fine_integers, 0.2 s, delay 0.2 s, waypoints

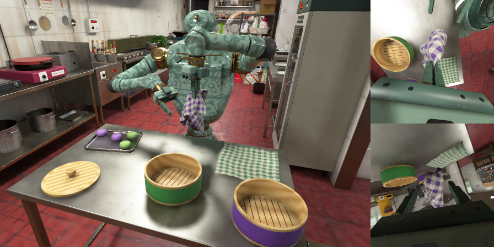R 437 -24 183, 45 76 -47, -83 55 9, 78. L 513 80 287, -1 0 -100, -86 51 1, 3. Base. Camera 1354 280 554, -87 -25 -42, -28 96 1
43740,-2380,18280,-9520,19131,6892,7823,51313,8034,28678,15468,-27259,-82,277,0,0,0

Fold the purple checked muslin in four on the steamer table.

45034,-376,17441,-7314,20403,8250,7823,51310,8021,28648,15418,-27298,-91,451,-64,-46,8
